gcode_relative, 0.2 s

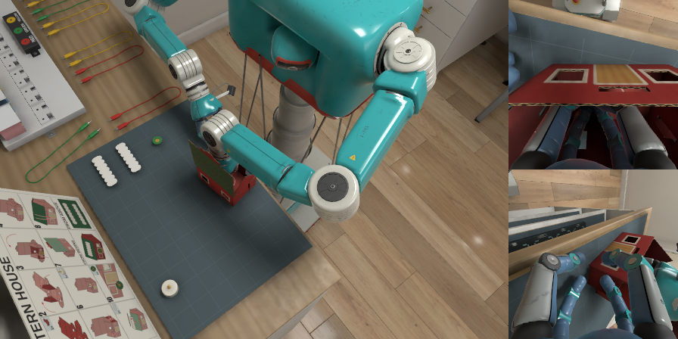R 318 -12 43, 15 76 -63, 78 30 55, 31, tips 0 -23 123, 23 0 124, 0 22 123, -23 0 123. L 383 60 22, 3 0 -100, -75 66 -2, 0, tips 0 4 122, 6 0 122, 0 -4 122, -6 0 122. Base. Camera 707 453 1017, -35 -31 -88, -71 71 4

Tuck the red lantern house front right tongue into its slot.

T1 G91 G1 X10.3 Y-0.8 Z0.3 A0.8 B-0.3 C-0.1 S31.8
